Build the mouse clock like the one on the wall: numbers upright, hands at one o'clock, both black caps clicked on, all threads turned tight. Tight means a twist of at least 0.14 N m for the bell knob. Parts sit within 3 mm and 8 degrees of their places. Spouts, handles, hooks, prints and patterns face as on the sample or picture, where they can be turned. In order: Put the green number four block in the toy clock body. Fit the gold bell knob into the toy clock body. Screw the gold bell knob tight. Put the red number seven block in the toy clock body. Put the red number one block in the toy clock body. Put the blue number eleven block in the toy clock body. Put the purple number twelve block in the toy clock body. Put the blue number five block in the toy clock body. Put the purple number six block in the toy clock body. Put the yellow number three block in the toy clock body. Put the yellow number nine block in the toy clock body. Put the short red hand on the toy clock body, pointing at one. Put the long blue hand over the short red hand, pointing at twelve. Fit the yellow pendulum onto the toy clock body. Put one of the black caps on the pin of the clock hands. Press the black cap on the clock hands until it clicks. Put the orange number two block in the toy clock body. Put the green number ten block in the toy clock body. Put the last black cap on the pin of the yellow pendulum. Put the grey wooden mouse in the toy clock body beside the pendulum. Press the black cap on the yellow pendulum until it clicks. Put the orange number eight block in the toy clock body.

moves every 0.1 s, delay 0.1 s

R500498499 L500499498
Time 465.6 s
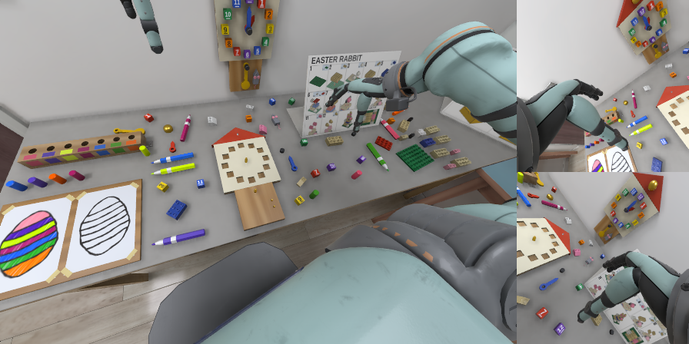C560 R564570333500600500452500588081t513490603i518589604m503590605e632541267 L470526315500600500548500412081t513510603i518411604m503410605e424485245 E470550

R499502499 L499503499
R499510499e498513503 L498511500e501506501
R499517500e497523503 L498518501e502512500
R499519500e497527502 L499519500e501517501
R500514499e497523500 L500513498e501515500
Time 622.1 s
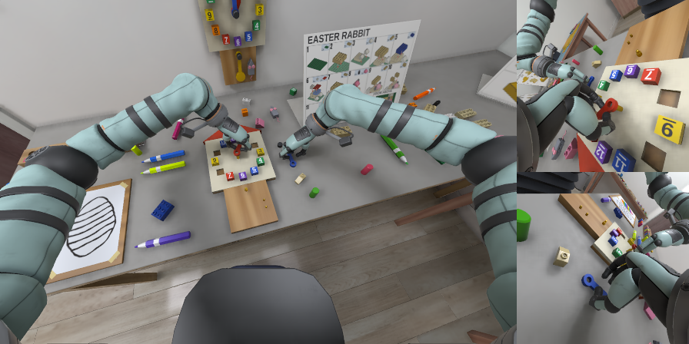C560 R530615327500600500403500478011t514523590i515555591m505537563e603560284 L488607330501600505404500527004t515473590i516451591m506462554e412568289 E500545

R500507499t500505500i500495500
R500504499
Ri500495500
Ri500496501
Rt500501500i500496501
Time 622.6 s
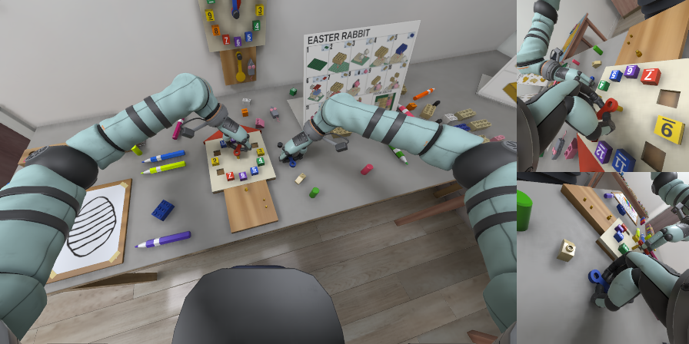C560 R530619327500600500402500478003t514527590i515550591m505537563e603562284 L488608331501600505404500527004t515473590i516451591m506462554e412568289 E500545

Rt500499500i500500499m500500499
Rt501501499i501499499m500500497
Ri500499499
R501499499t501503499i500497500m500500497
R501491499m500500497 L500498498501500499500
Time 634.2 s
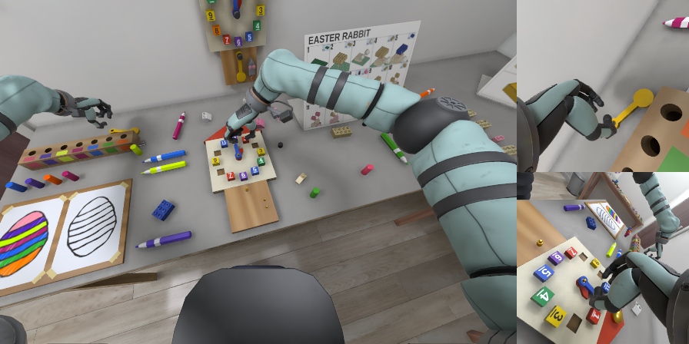C560 R495595331498600500404498474011t514523591i514555591m506536562e578550297 L376605359500600500496500400011t514477591i514445592m506464562e379553262 E500545

R543497499500500499500
R534502499
R522505499500500499500
R512505499
hold
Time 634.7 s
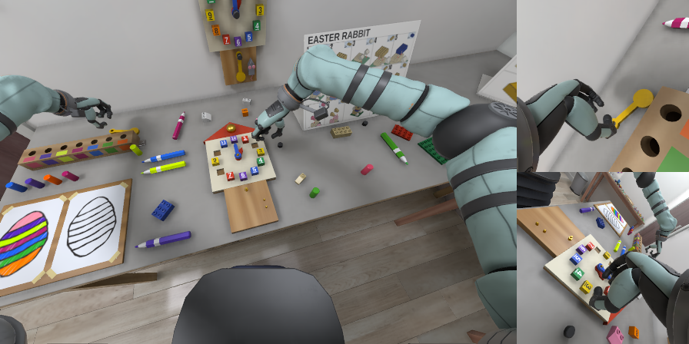C560 R510596330500600500403500474011t514523591i514555591m506536562e589551293 L376605359500600500496500400011t514477591i514445592m506464562e379553262 E500545

hold
hold
L501506499
L501516499
L501521499
L501521498
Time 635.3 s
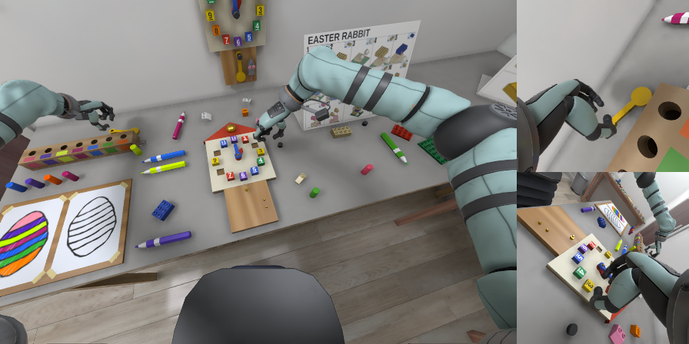C560 R511596330500600500403500474011t514523591i514555591m506536562e589551294 L376610359500600500496500400011t514477591i514445592m506464562e380556263 E500545

L501517498
L502512498t500498500i500503500
L501506499t501496500i501505500
L501503499i501505500
Lt500497500i500505500
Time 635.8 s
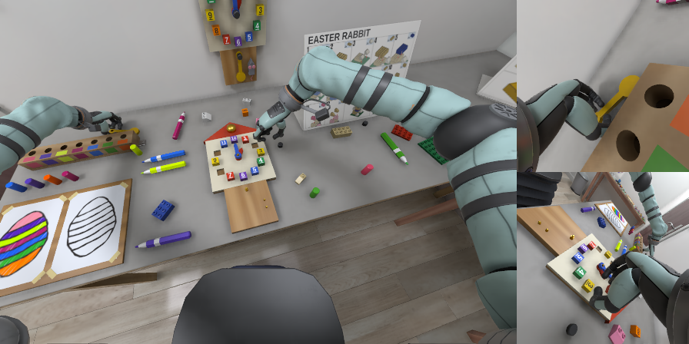C560 R511596330500600500403500474011t514523591i514555591m506536562e589551293 L376618359500600500496500400007t515475591i515448592m506464562e381560264 E500545

Lt500498500i500505500
Lt500498500
Lt500501500i500501500
Lt500499499i500502499m500500498
Lt500497498i500503498m500500497
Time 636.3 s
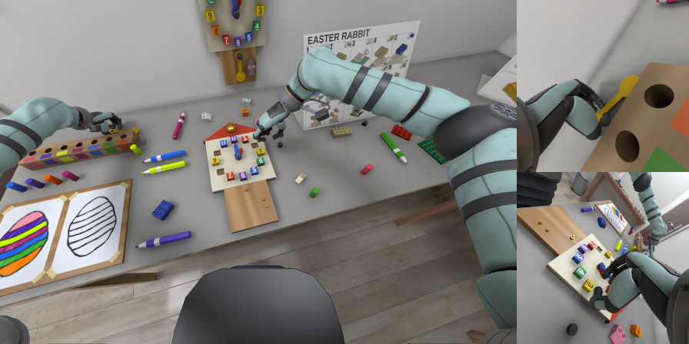C560 R511596331500600500403500474011t514523591i514555591m506536562e589551294 L376618359500600500496500400003t515473590i515452591m506464562e381560264 E500545

hold
Rt500498503i499504505m499500504 Lt501496499i501504499m500500497
Rt500489511i500514512m499501518
Rt501479514i500526513m498519536
Rt500473509i504527507m498547537 Lt500496499m500500497
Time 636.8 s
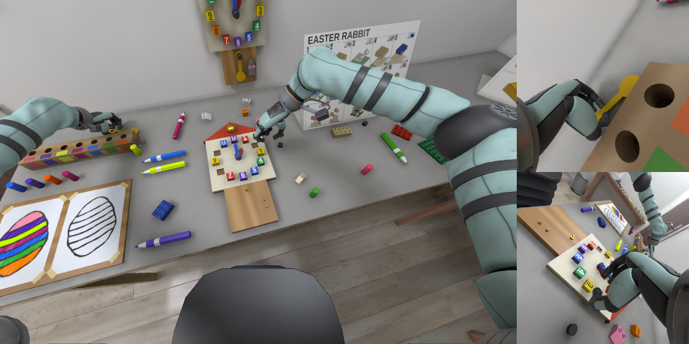C560 R511596331500600500403500474022t514516598i513565601m505536574e589551294 L376619359500600501496501400002t515473590i516453591m506463558e381560264 E500545

Rt499477502i504516501m499546524
Rt498486499i503508499m500534507
Rm500516500 Lm500500498
hold
R501499500500501500500t500503501i500497501m500497500 L501498499
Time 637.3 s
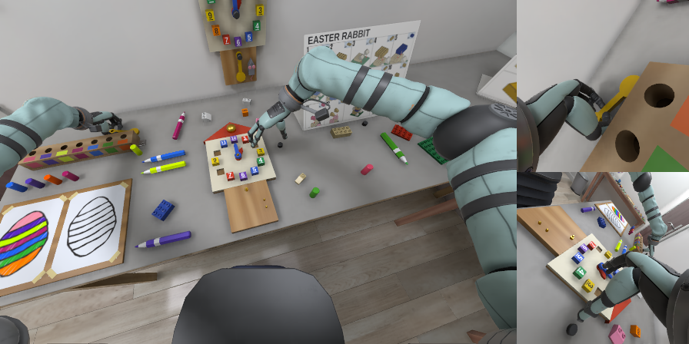C560 R511596331500600500403500474081t513490603i517588605m503588606e589551294 L376618359500600501496501400002t515473590i516452591m506463555e381560264 E500545

R504500502500504500500t500509501i500492500m500490499 L501488499m500499499
R507502504500507500500t500514501i500489500m500489500e504498498 L501474499
R510503506501510500500t500513501i500490500m500489500 L503457498500503501500t500495498i500505498m500499499
R511503508501513500500t500511500i501490500m500488500 L507448495500507500500
R512504509500516501500t500511500i500488500m500488500 L522452487499514500500e493478494
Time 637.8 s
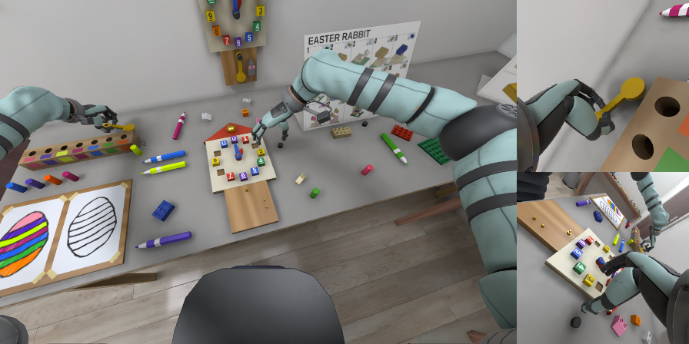C560 R514598333500600500401500486059t513504605i517575606m503575605e593551292 L377606359499600500493500400003t515473590i515453592m506462553e379552262 E500545

R512505509500517501500t500511500i500489500m500488500 L537463480499521500500e492480488
R511505509500516500500t500510500i500489500m500490500 L548477474499524499500
R511504509500515500500t500508500i500494500m500495500 L553488471498525499500
R510504508500514500500t500503500i500496500m500496500 L555496470498524499500
R509503507501511500500i500498500m500499500 L556498470499523498500
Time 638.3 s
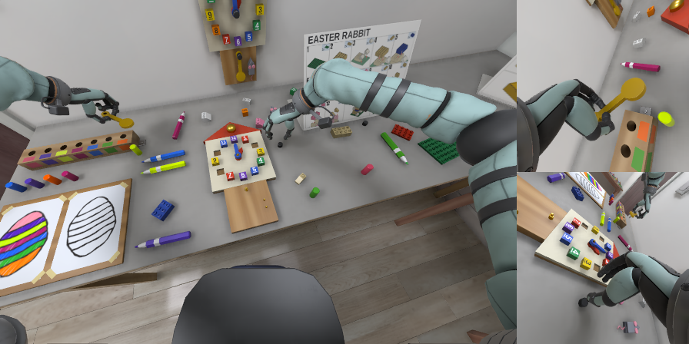C560 R519601339500600500401500516030t513518605i518560606m503560605e598550289 L399592346499600499455498411003t514473590i515453592m506462553e374544254 E500545

R507502505501508500500t500505499i500495499m500497499 L557499470499522498500
R506501503500505500500t500502500i500499500m500499500 L557499469498520498500
Ri500501500 L557499469498519498500
L557499469499518498500
L557499470499516499500
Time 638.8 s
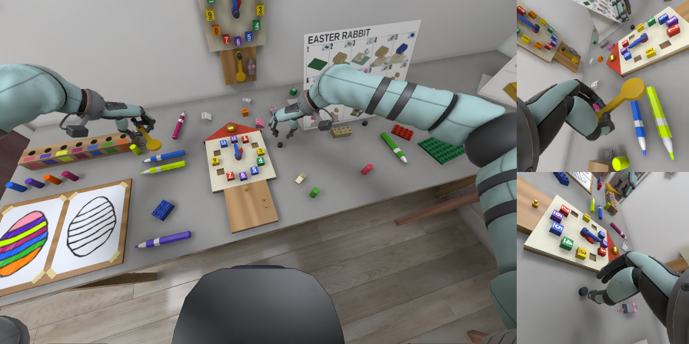C560 R522602341500600500404500527025t513520605i518558605m503558605e599550289 L429592330500600497425498434003t514473590i515453592m506462553e374545254 E500545

L557498470499515499500
L557499469499514498500
L557499469499513498500
L557498469499512498500
L557499469500510499500t501495499
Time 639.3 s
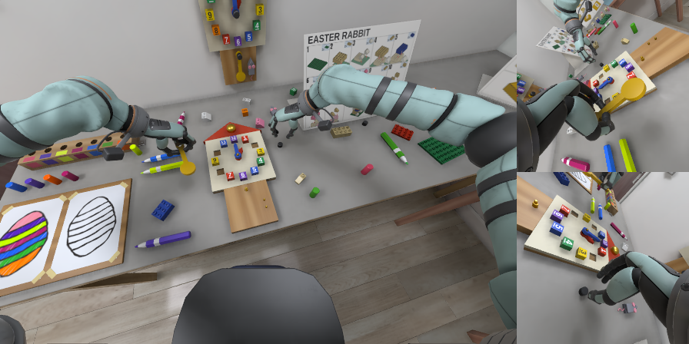C560 R522602341500600500404500527026t513520605i518559605m503558605e599550289 L459592314500600496410499456003t514473590i515453592m506462553e380550265 E500545

L557500469500509499500
L556501470499509499500
L554508471499508499500
L548516474500507499500
L533525481500505499500
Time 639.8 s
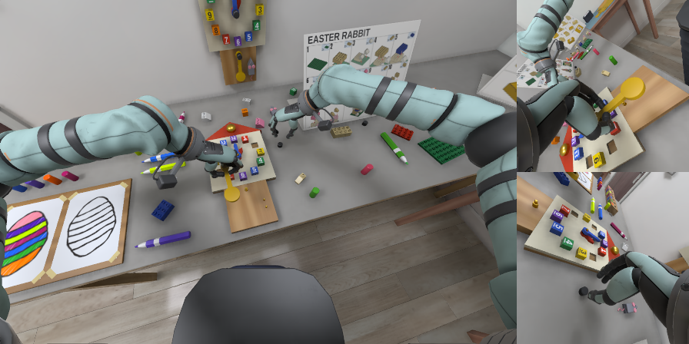C560 R522602341500600500404500527026t513520605i518559605m503558605e599550289 L489595298500600496404499471003t515472591i515452592m506462553e397560282 E500545

L517531489500503499500
L506527495
L501518498500501499500
L500509499
hold
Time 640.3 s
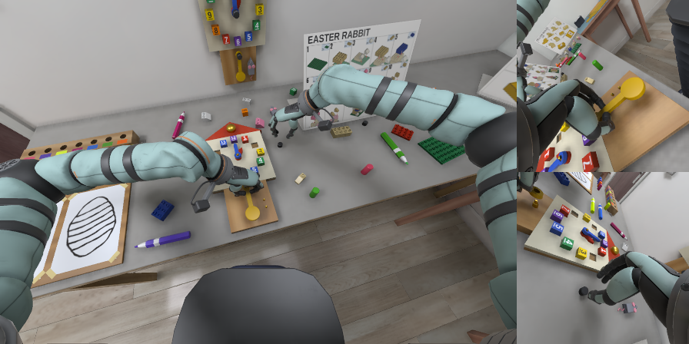C560 R522602341500600500404500527026t513520605i518559605m503558605e599550289 L496609294501600495403500476003t515472591i515452592m506462553e401570281 E500545

L500499499
hold
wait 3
R499499499 L499499499
hold
L499499499
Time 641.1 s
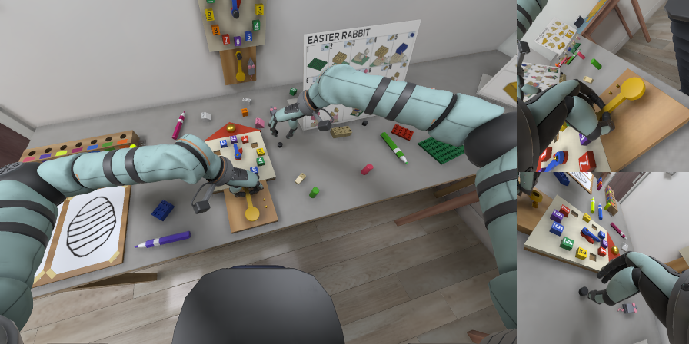C560 R522602341500600500404500527026t513520605i518559605m503558605e599550289 L496609294501600495403500476003t515472591i515452592m506462553e400570281 E500545

hold
hold
R500506499
R500515499
R500519499 Lt501496498i501506496
R499519499
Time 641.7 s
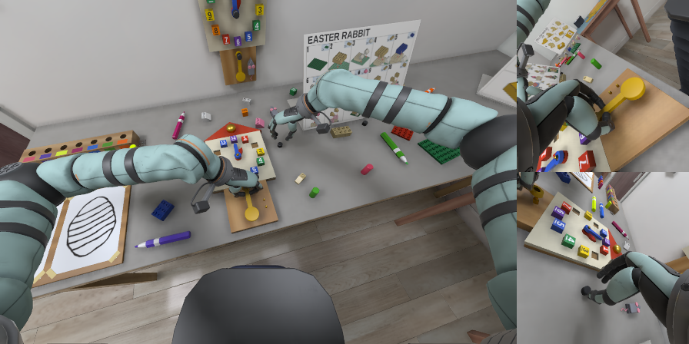C560 R522607341500600500404500527026t513520605i518559605m503558605e598553289 L496609294501600495403500476003t515472591i515452592m506462553e400570281 E500545

R499516499
R500511499t500504500i500497500m500497500
R500507499t500507500i500495500m500495500e496502501
R500503499i500495500m500495500e496500501
Rt500506500i500494500m500495500e497501501
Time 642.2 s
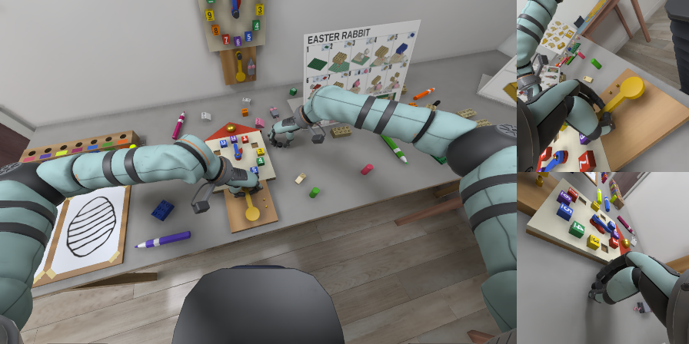C560 R521615342500600500404500527018t513524605i518555606m503555605e597556289 L496609294501600495403500476003t515473591i515453591m506462553e400570281 E500545

Rt500506500i500494500m500495500
Rt500507500i500494500m500494500
Rt500504498i500498499m500499499
Rt500508497i500497498m500499498
Rt501513495i500494497m500498498
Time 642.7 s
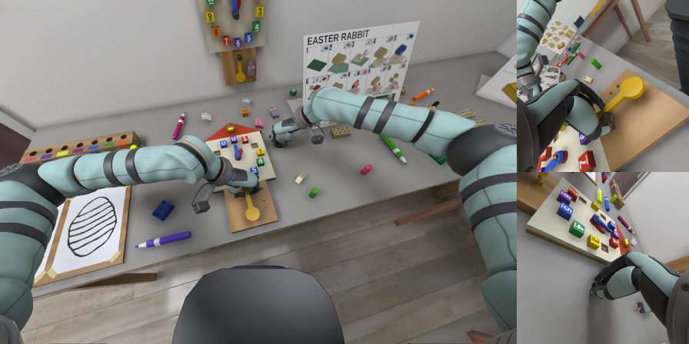C560 R522615342500600500404500527012t513526605i518551606m503551606e597556289 L496610294501600495403500476003t515473591i515453591m506462553e400570281 E500545

R500498499m501497499
R500491499t501511497m501496499 L500498499500499500500
R500480499t500508498
R499469498t500507499i499495499
R496462498t500507498m500497499 L500499499500500499500
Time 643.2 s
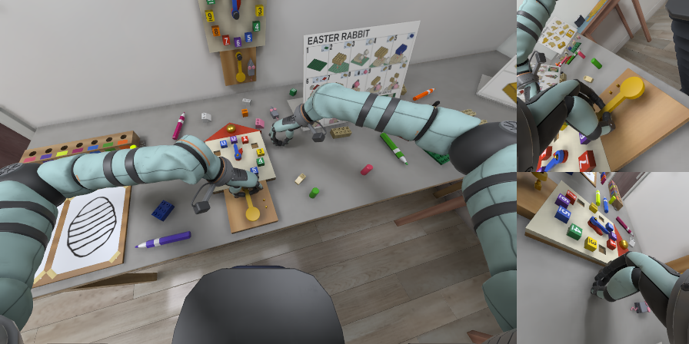C560 R521610341500600500404500527010t513528605i518550605m504551605e598552289 L496609294501600495403500475003t515473591i515453591m506462553e400570281 E500545

R485462499i499496499
R473466499
R463478499
R459491499
R463499499
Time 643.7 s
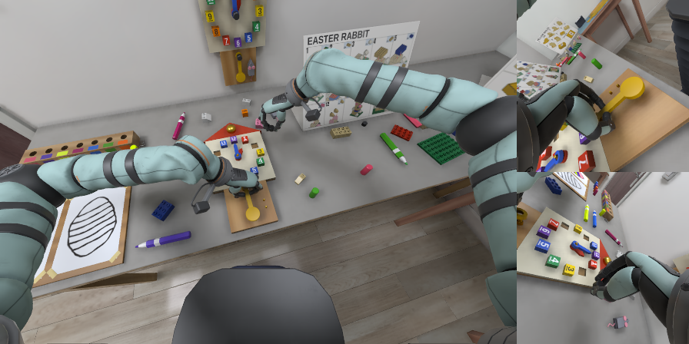C560 R508594342500600500404500527011t513528605i518550605m504551605e588545295 L496610294502600495403501475003t515473591i515453591m506462553e400571280 E500545

R471502498t501509497i500495498m500496498
R481503498
R490504499501500500500
R496502499t500507498i499496499m500497499
hold
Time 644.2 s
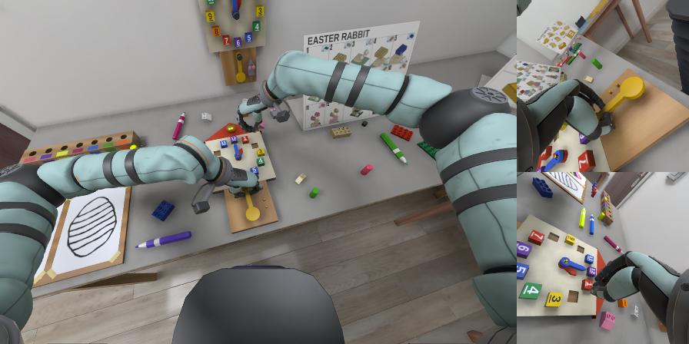C560 R497596342500600500404500526010t513528604i518550605m503551605e580547297 L496610294502600495403501475003t515473591i515453591m506462553e400571280 E500545

hold
L500498499499500500500
L500498500496501498500
L500499500494503495500
L500501500495502496500
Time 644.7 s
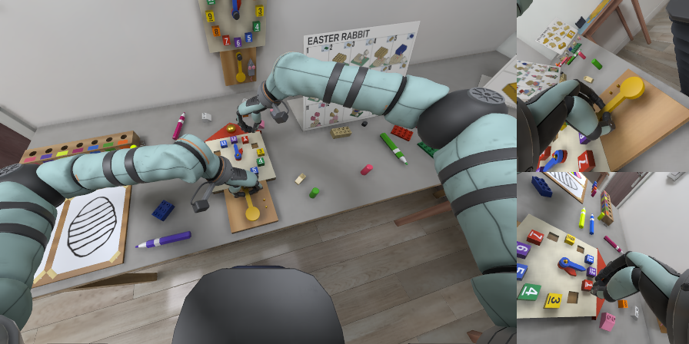C560 R496596342500600500404500527010t513528604i517550605m503551605e580547297 L496609294504599491403502476003t515473591i515453591m506462553e399571280 E500545

L500503500
L501503499
L501503499
L501503499
L500502499501500500500
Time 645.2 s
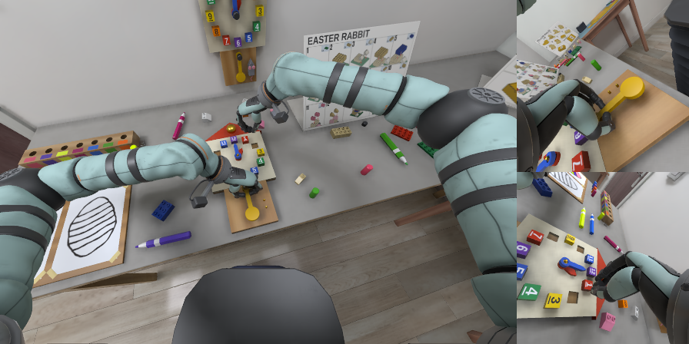C560 R496596342500600500404500527010t513528604i517550605m503551605e580547297 L496612294507599488403504477003t515473591i515453591m506462553e399572279 E500545

L500501499503500501500
L500502499505500501500
L501502498504500501500
L501503498
hold
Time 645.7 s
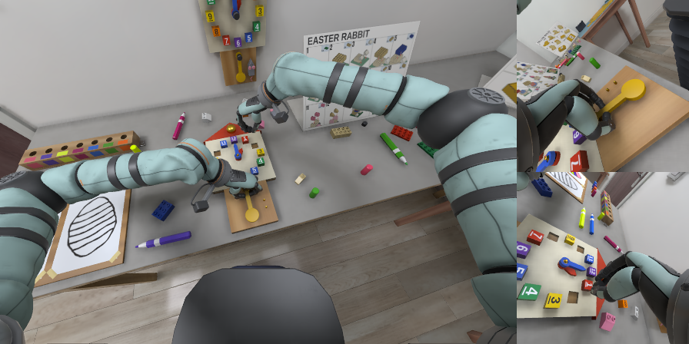C560 R496596342500600500404500527010t513528604i517550605m503551605e580547297 L496613294506600493403504477003t515473590i516453591m506462553e399574278 E500545

L500501499
hold
hold
hold
L501500499498499502500
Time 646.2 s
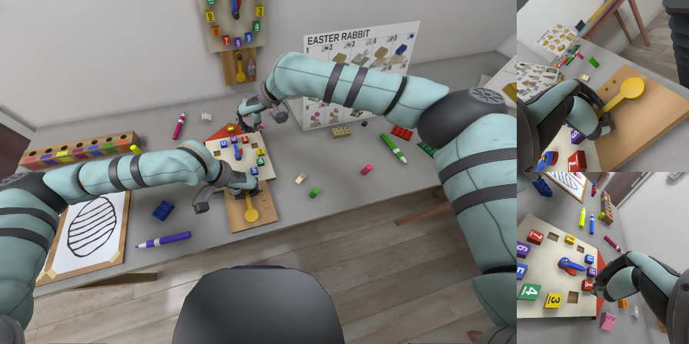C560 R496596342500600500404500527010t513528604i517550605m503551605e580547297 L496614294505600493403504477003t515473590i516453591m506462553e399574278 E500545

L501500500496498504500
L501500500
hold
hold
Rt499506498m501496498 Lt500497499i500503498
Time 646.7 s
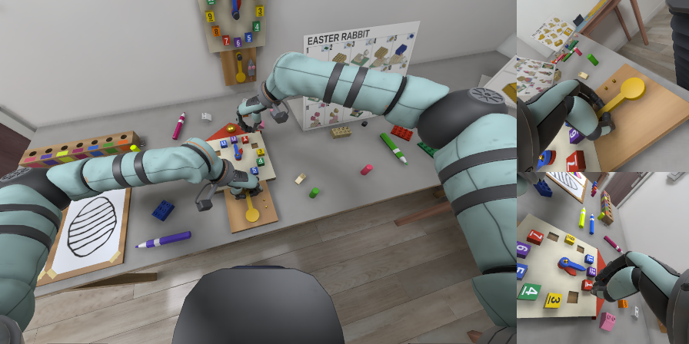C560 R496596342500600500404500527010t513528604i517550605m503551605e580547297 L496614294502599489403499476003t515473590i516453591m506462553e401573280 E500545

Lt500499500i500501500
Lt500501500i500499500
Lt500502500i500499500
Lt500502500i500498500
Lt500503500i500498500
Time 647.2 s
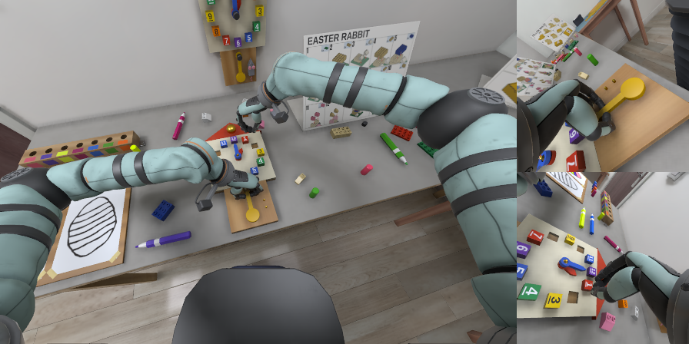C560 R496596342500600500404500527010t512527604i517550605m503551605e580547297 L496615294502599490403499476005t515474590i515452591m506462553e401573280 E500545

Lt500505501i499493500m500500501
Rt500508498 Lt499505501i499492500m500501505
Lt499505501i499492501m500502506
Rt500509498 Li500497501m500501506
Lt500500501m499500505
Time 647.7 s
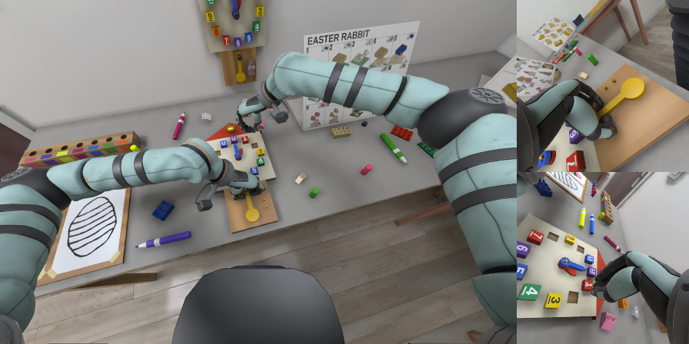C560 R496596342500600500404500527010t512528604i517550605m503551605e580547297 L496614294502599490403499476013t514479590i515444591m506464558e401573280 E500545

Ri500495499 Lt500498500i500502500
Lt500495499i500504499m500500499
Lt500495498i500505498m500500497
Lt500495499
Lm500500497
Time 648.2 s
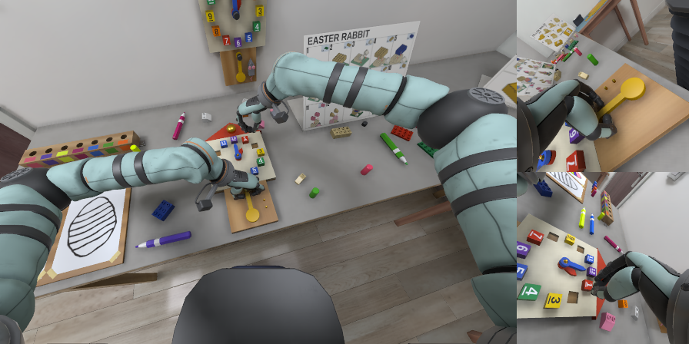C560 R496596342500600500404500527010t512528605i518549606m503551605e580547297 L496615294502599490403499476007t515475589i515447590m505464559e401573280 E500545

Rt501507498i499497498 Lt500502501i499496501m500501503
Li499496502m500500504
R500499498 L500497499
R497502492 L500490499
R492505485e498499501 L500481499
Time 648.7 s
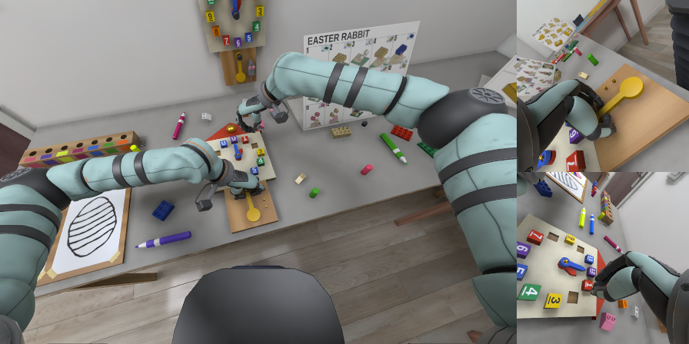C560 R496597341500600500404500527010t513528605i517550605m503551605e580547297 L496614294502599490403499476010t514476590i514444592m505464562e400572280 E500545

R488508479 L500471499
R486510475 L497463498501500501500
R486509474 L485463498503500501500
R487508477t501509498i500495499 L473468498504500501500
R490505484t501510497 L463480498504500501500
